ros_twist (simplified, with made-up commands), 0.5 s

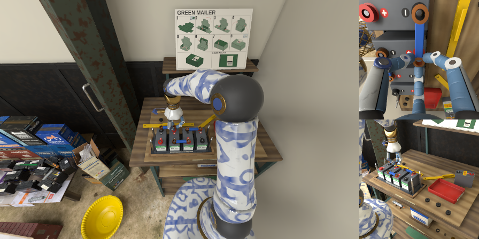R 475 160 991, -1 -1 -100, 86 -50 0, 16, tips 0 -16 146, 14 8 145, -14 8 145. Base. Camera 19 148 1549, 67 -2 -74, -4 -100 0

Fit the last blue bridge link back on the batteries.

twist: {linear: {x: 0.000, y: 0.004, z: -0.016}, angular: {x: 0.07, y: 0.00, z: 0.03}}
gripper: {position: 0.002}
thumb: {thumb_x: 0.000, thumb_y: 0.001, thumb_z: -0.002}
index: {index_x: 0.002, index_y: -0.001, index_z: 0.000}
middle: {middle_x: -0.002, middle_y: -0.002, middle_z: 0.000}
cmd_vel: {linear: {x: 0.000, y: 0.000}, angular: {z: 0.000}}
